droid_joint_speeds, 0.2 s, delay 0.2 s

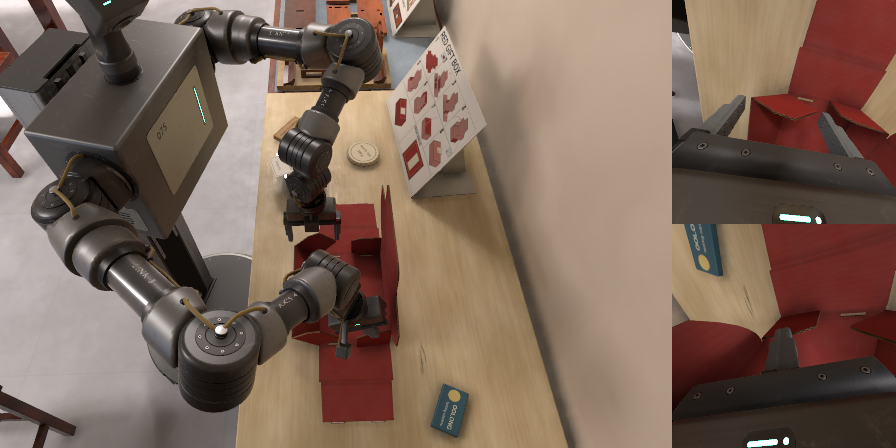R joints 97 33 -116 106 -54 -19 54, 581 -211 87, 38 10 -92, -89 -24 -39, 0. L joints 100 -4 -111 111 -67 2 128, 392 -3 92, 1 0 -100, 96 26 1, 102. Torso joints 708. Base. Camera 596 -601 1028, -14 56 -82, 97 23 0

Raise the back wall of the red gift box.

[0.00, 0.01, 0.00, 0.00, 0.00, 0.00, -0.01, 1.00, 0.10, 0.09, 0.04, -0.11, -0.03, 0.14, -0.19, 0.18, -0.001, 0.000, 0.000, 0.00]
